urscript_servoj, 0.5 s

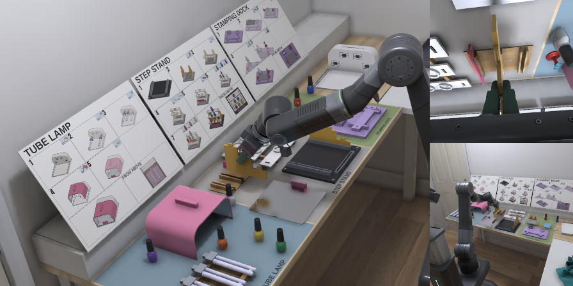R joints -10 33 83 -21 30 32, 701 15 94, 60 -7 -80, 12 99 0, 4. Torso joints 283. Base. Camera -8 1401 1063, 43 -75 -50, -89 -43 -12
servoj([-0.1799, 0.5703, 1.4457, -0.3599, 0.5264, 0.5592])
rq_move(245)
set_torso([0.283])
set_base([0.000, 0.000, 0.0000])

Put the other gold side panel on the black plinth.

servoj([-0.0587, 0.3757, 1.7083, -0.2592, 0.4331, 0.3827])
rq_move(254)
set_base([0.000, 0.000, 0.0001])
